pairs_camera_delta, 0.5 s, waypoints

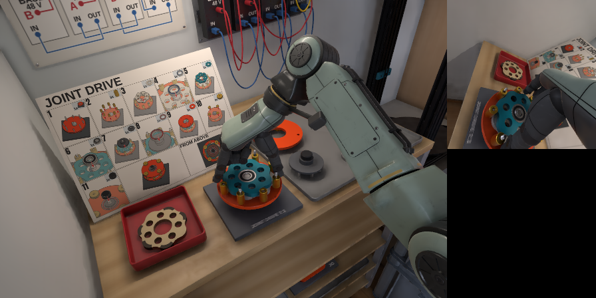R 49 53 604, 9 78 62, -100 9 4, 81, tips 20 -13 147, 20 121 150, 8 53 90, -13 49 80. Base. Camera 504, -11 -78 -62

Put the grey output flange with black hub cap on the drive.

position x=-3 y=-23 z=-19 grip=+1 thumb thumb_x=+0 thumb_y=+0 thumb_z=+0 index index_x=+0 index_y=+3 index_z=-1 middle middle_x=+0 middle_y=+0 middle_z=+0 ring ring_x=+0 ring_y=+0 ring_z=+0 | base forward=+0 left=+0 turn_left=+0.0
